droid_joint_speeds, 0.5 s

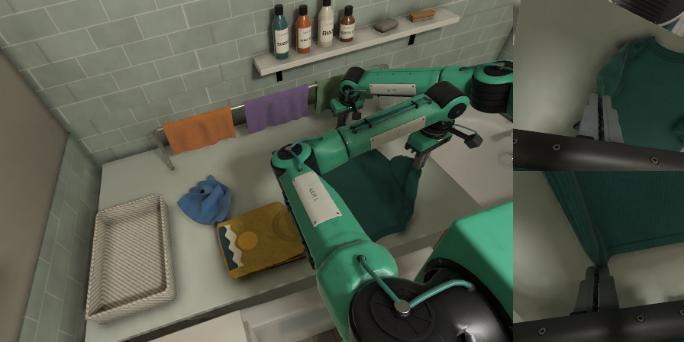R joints 83 8 -104 44 -95 64 -140, 828 -100 67, 26 -3 -96, 1 100 -3, 3. L joints 74 -1 -80 95 75 -101 104, 466 -139 165, 0 0 -100, -21 98 0, 3. Torso joints 696. Base. Camera 32 381 820, 66 -10 -74, -28 -95 -13

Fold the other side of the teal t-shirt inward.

[0.00, -0.13, -0.05, -0.12, -0.04, 0.07, 0.04, 0.98, 0.00, 0.29, 0.01, 0.30, 0.06, 0.01, -0.52, 1.00, 0.000, 0.000, 0.000, 0.000]
